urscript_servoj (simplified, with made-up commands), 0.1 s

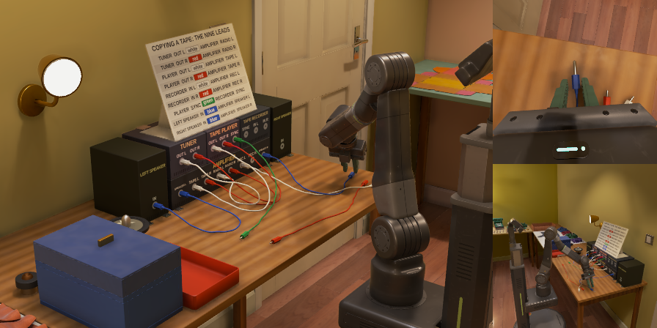R joints 26 19 107 -35 40 73, 404 -320 835, 13 -48 -87, -96 -27 0, 23. Torso joints 242. Base. Camera -775 1728 1738, 58 -74 -35, -79 -62 -1
servoj([0.4551, 0.3235, 1.8597, -0.6176, 0.6981, 1.2740])
rq_move(201)
set_torso([0.242])
set_base([0.000, 0.000, 0.0000])

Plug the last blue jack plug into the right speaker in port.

servoj([0.4653, 0.3530, 1.8861, -0.6712, 0.6524, 1.3446])
set_base([0.000, 0.000, 0.0001])
